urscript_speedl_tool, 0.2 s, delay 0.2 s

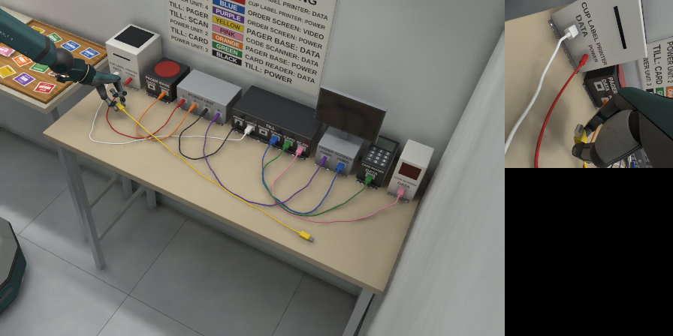R -359 1138 1286, 38 87 -31, 64 0 77, 5, tips 15 32 125, 15 60 126, 6 44 66. Base. Camera 2039, 5 74 67, 100 -6 0

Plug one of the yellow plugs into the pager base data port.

speedl(in_tool([0.005, -0.001, 0.002, -0.04, 0.04, 0.01]), a=5)
rq_move(255)
set_thumb([0.000, 0.000, 0.000])
set_index([0.000, 0.000, 0.000])
set_middle([0.000, 0.000, 0.000])
set_base([0.000, 0.000, 0.00])
